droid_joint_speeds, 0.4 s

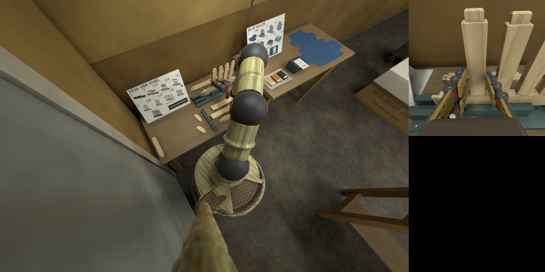R joints 51 40 39 82 -51 -52 15, 626 -460 182, 90 -13 -42, -14 -99 1, 33. Torso joints 273. Base. Camera 22 148 1041, 30 -25 -92, -63 -77 0

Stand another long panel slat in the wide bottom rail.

[0.00, 0.03, 0.01, -0.02, 0.01, -0.01, -0.01, 0.82, 0.000, 0.000, 0.000, 0.000]
